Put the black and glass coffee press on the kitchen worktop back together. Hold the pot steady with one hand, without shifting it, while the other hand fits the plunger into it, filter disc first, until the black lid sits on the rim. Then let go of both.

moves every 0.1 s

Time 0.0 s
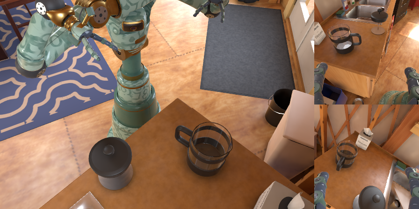C552 R471607374577545455473458413083t500451596i500549597e404641399 L546630447463549421412509547083t500550596i500451597e563662515

R500499502t500501500i500499500 L500499501t500499500i500501500
R499503499501502500500t500509500i500488500 L498503496t500490500i500512500
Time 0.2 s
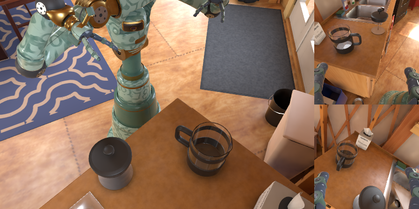C552 R471607374577545455473458413083t500451597i500548597e404641399 L546630447463549421412509547083t500549596i500452597e563662515

R498509496502505499500t500512500 L495510489t500488500i500512500
R498517492504508499500t500511499i500490499 L493518479501501500500t500489500i500511500
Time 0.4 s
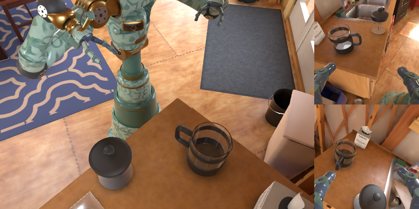C552 R470610373575545452469461414067t500460597i500538597e404642399 L545633443462549422412509548067t500539597i500462597e562663514

R497524488506512498500t500508499i500490499 L490526469502501501500t500492499i500510499
R497528486507515498500t500507500i500495500 L488530462502501501500t500494500i500511500
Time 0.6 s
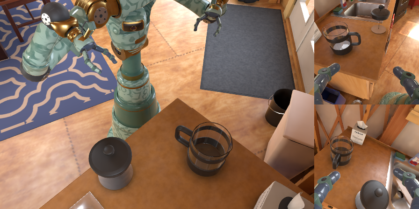C552 R470616369571547447460466415058t500465596i500533597e405646400 L543639436461550423413507548057t500535596i500467597e561666510

R496530485507516497500t500506500i500495500 L488532460502501500500t500495500i500504500
R496531484507516497500t500505500i500496500 L488533460502500500500t500495500i500505500
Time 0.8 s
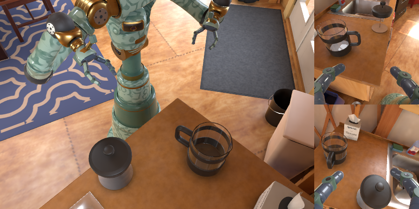C552 R469623366565549442449471419052t500469596i500531597e405651402 L541646426461552424413506549051t500532597i500470597e558669505

R497532484507516497500t500499501i500491500 L487533460502500501500t500496500i500501500
R497531484507516496500t500512499i500472493 L487533460502501501500t500495500i500517497
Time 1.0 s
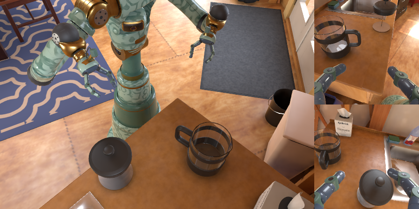C552 R468630362559550437439477424046t500469597i500526597e405655404 L538654417460552425413505550046t500529596i500472597e555671499

R497531485507516496500t500501500i500499500 L488533460502501500500t500499500i500502500e482510472
R497531485506516496500t500504499i500498500 L488533460502501500500t500499500
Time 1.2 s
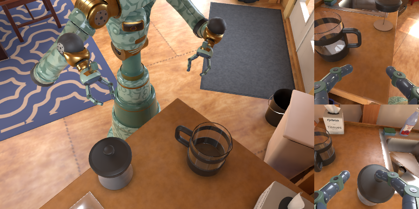C552 R468637358552552433430482431032t500474596i500517595e406659406 L535661408459554426414504550039t500528597i500478596e552673494

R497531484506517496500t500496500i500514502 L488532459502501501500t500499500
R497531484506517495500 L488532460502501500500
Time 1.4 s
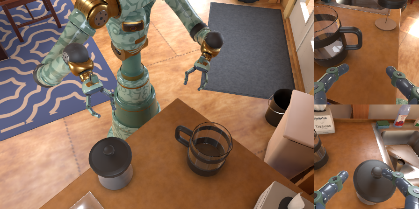C552 R467644354545554429421488440040t500473596i500524597e406662408 L533668399458555428414502551042t500527597i500475597e548674487

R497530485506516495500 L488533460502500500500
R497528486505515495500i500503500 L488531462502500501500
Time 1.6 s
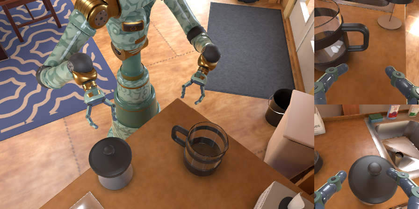C552 R466651350539556426414493450045t500472596i500528597e407665409 L530676390458556429414501552042t500527597i500474597e544674481

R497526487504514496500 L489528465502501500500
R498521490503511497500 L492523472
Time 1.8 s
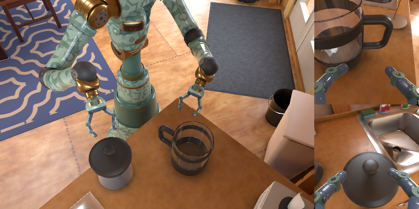C552 R466657347533557424409497458045t500472596i500528597e409667410 L528682382457557430415501552042t500527597i500474597e541673475

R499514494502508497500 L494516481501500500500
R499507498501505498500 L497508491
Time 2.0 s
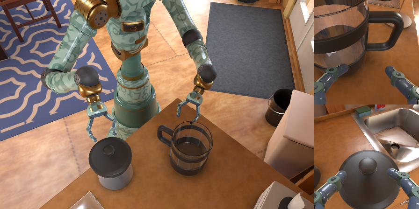C552 R465659345530557424407500463045t500472596i500528597e410669411 L527685378457558430415500552042t500527597i500474597e539672471

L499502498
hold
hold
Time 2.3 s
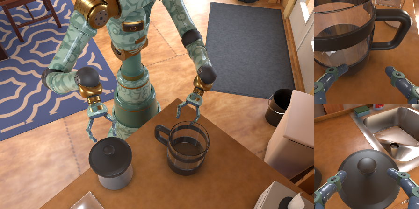C552 R465660345530557423407500464045t500472596i500528597e410669411 L527685378457558430415500552042t500527597i500474597e538671470

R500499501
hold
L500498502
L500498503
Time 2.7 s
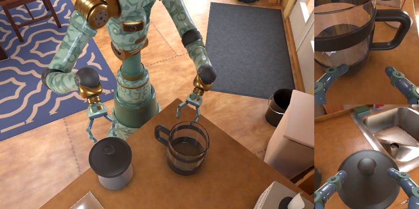C552 R465660345530557423407500464045t500472596i500528597e410669411 L527685378457558430415500552042t500527597i500474597e538671470

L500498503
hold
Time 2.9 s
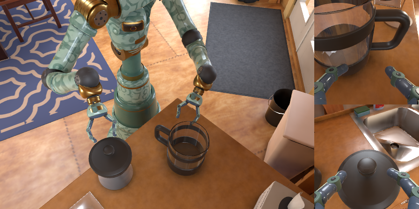C552 R465660345530557423407500464045t500472596i500528597e410669411 L527685378457558430415500552042t500527597i500474597e538671471

hold
R501502500t500501500i500499500 L490499502e493504499
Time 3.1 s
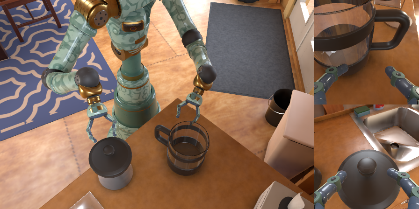C552 R465660345530557423407500464045t500472596i500528597e410669411 L526685378458558430415500552042t500527597i500474597e538671471

R502504497 L478499503
R501506496 L467500503500501501500
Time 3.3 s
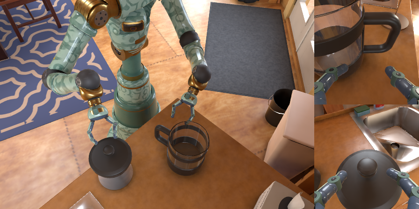C552 R466661344530557423407500464044t500472596i500528597e411669411 L520685379457557430415500552042t500527597i500474597e536673471

R502507495500500500500 L462500502t500499500i500501500
R503508495 L466502497t500496499i500506499
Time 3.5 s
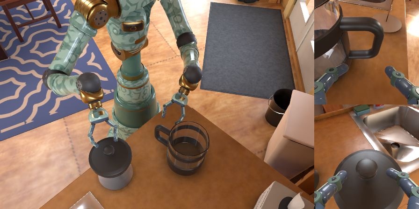C552 R466663343530557424407500464044t500472596i500527597e411669411 L512685378456557431415500553041t500526597i500474597e533675470

R503507495 L475504491t500497500i500503500
R502507495 L482506487t500496499i500506499
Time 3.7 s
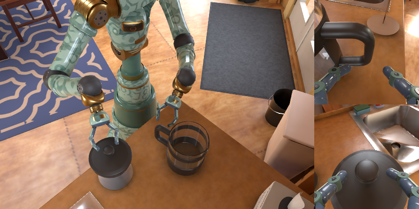C552 R467665341530557424407500464044t500472596i500527597e412670410 L507687375456557431415500553035t500524596i500477596e530675468

R502507496t500506500i500494500 L487506485t500496500i500504500
R502505497t500512500i500488500 L490505486t500495500i500505500
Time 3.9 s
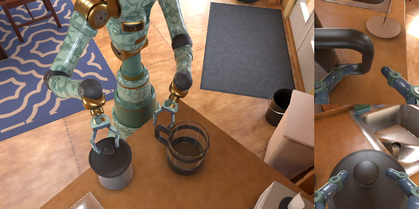C552 R467667340530557424407500464038t500475596i500525597e412670410 L505688372456557431415500553030t500521596i500480596e527673465

R502503498t500506500i500495500 L491505489i500504501
R501501500t500504499i500493499 L495503495t500496500i500504500
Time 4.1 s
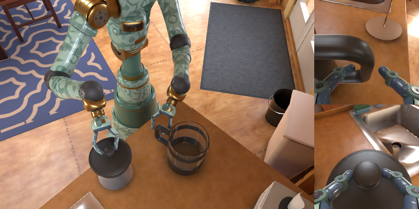C552 R468667339530557424407500464030t500480597i500521597e413670410 L503690369456557431415500553025t500519596i500482597e525671463

Rt500503499i500494499 L499500499t500496500i500505500
Rt500504499i500493499 L500498501t500496500i500505500
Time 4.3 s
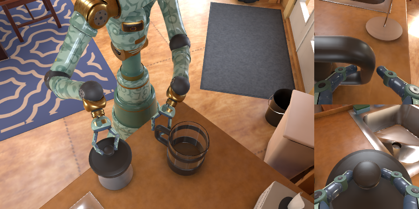C552 R468667339530557424407500464028t500480596i500520597e413670410 L503690369456557431415500553020t500516596i500485597e525671462

Ri500494499 Lt500496500i500505500
Lt500496500i500505500
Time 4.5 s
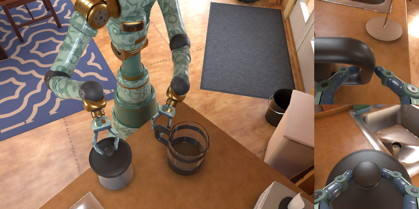C552 R468667339530557424407500464028t500480596i500519597e413670410 L503689369456557431415500553015t500514596i500488597e525671462

Lt500496500i500505500
Lt500496500i500505500
R499498503 Lt500499500i500503499
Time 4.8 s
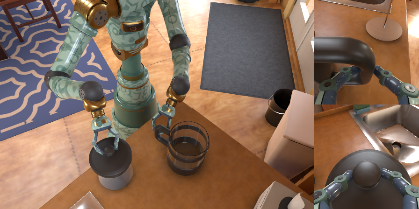C552 R468667339530557424407500464028t500480596i500519597e413670410 L503689369456557431415500553012t500512596i500489597e525671462

Lt500497499i500506498
R500498502 Lt500496498i500507497
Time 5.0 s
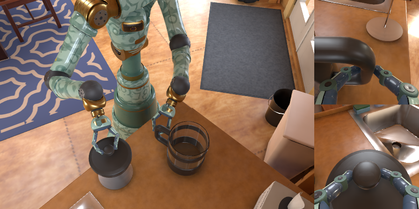C552 R468667340530557424407500464028t500480596i500519597e412670410 L503689369456557431415500553011t500512596i500490597e525671462

hold
R500498502 Lt500496499
Rt500511497i500484495
Rt500522490i500469484
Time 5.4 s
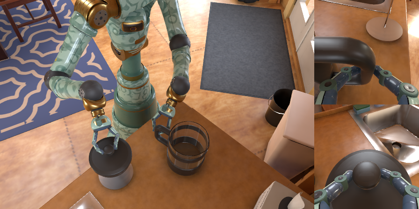C552 R468667340530557424407500464026t500481596i500518597e412670410 L503689369456557431415500553011t500512596i500490597e525671462

Rt500531481i500460469
Rt500532479i500460466
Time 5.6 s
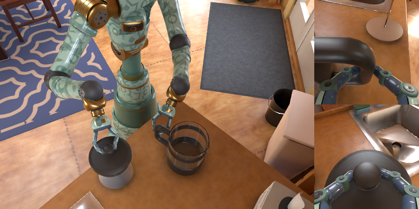C552 R468667340530557424407500464024t500483595i500518596e412670410 L503689369456557431415500553011t500512596i500490597e525671462

R500495502i500459466
R500487502t500530481
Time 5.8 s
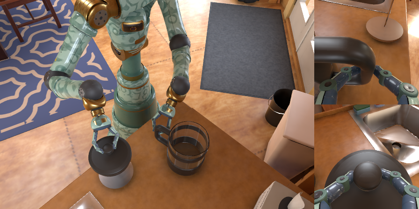C552 R468666340530557424407500464024t500483595i500518596e412670410 L503689369456557431415500553011t500512596i500490597e525671462

R501478502i500459465
R504471503500499500500
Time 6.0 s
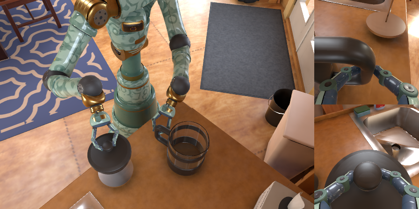C552 R468661340530557424407500464024t500483595i500518596e412668408 L503689369456557431415500553011t500512596i500490597e525671462

R508464504e507484481
R512458504500498500500e510479476
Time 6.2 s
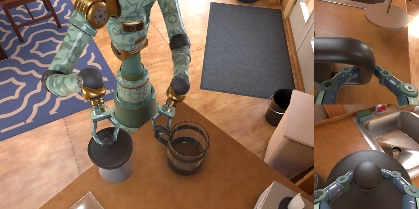C552 R470653340531557424407500463024t500483595i500518596e414665404 L503689369456557431415500553011t500512596i500490597e525671462

R515454505500497500500e512474474
R516451506500496500500e515469473
